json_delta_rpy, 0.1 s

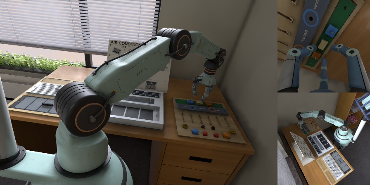R 463 -477 62, 0 -1 -100, 100 3 0, 44, tips 0 -30 147, 26 15 146, -26 15 147. Base. Camera -364 -177 562, 84 7 -54, 13 -99 7

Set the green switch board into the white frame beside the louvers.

{"arm": {"position": {"x": 0.4, "y": 0.8, "z": -5.1}}}
